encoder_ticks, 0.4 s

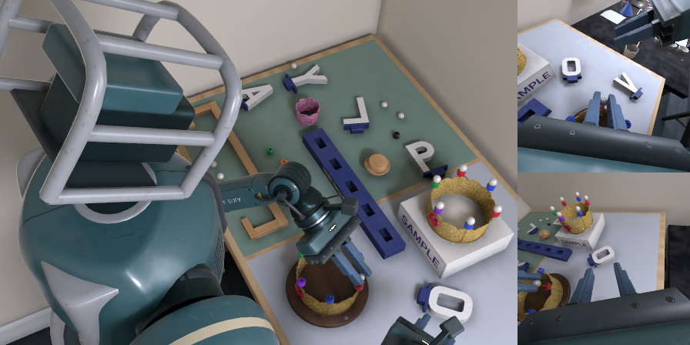R joints -5 53 -14 131 -143 48 16, 438 -219 142, 71 38 -59, 46 -89 -1, 36. L joints 7 4 -33 118 -149 74 -26, 385 -68 120, 33 -71 -62, -91 -41 -1, 13. Torso joints 442. Base. Camera -2 -488 1145, 25 55 -80, 90 -43 -1
1986,2657,1891,3534,421,2591,2234,36,2123,2094,1668,3393,350,2893,1757,13,442,0,0,2048

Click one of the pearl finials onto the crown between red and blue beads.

1986,2656,1891,3534,421,2591,2234,36,2119,2095,1666,3382,350,2879,1750,0,442,0,0,2048
